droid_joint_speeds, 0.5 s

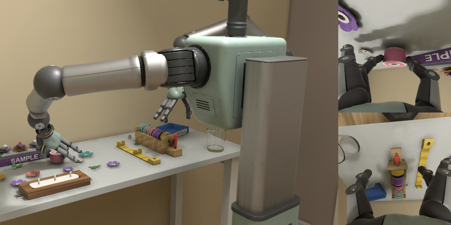R joints 116 27 -116 116 -68 15 87, 463 -112 171, 0 0 -100, 0 100 0, 108, tips 0 -64 146, 23 100 131, 0 62 147, -23 100 131. L joints 78 61 -102 79 -33 15 -23, 657 357 37, 43 -43 -79, 71 70 0, 49, tips 0 35 145, 23 -92 138, 0 -32 146, -23 -92 138. Torso joints 829. Base. Camera -819 980 585, 75 -62 -23, -63 -78 3

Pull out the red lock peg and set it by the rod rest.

[-0.13, -0.05, -0.06, -0.02, 0.07, -0.15, 0.02, 0.39, 0.000, 0.020, -0.001, 0.000, 0.000, 0.000, 0.000, -0.034, -0.001, 0.000, 0.000, 0.000, 0.38, -0.02, -0.14, 0.31, -0.29, -0.30, -0.35, 0.72, 0.000, 0.000, 0.000, 0.000, 0.012, 0.007, 0.000, 0.000, 0.000, 0.000, 0.003, 0.001, 0.003, 0.000, 0.000, 0.000]
